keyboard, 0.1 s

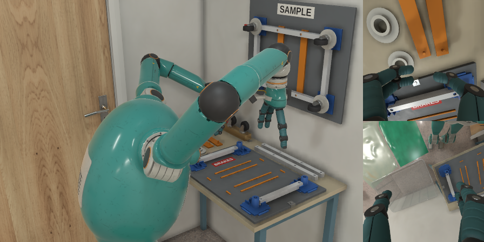R 260 499 1117, 0 100 0, -20 0 98, 126, tips 0 -75 146, 12 74 147, -12 74 147. L 119 820 1814, 2 100 0, 98 -1 20, 34, tips 0 26 129, 12 -25 131, -12 -25 130. Base. Camera 1691, -1 38 93, 100 3 0

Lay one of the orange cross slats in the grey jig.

L> a11 w22 q3
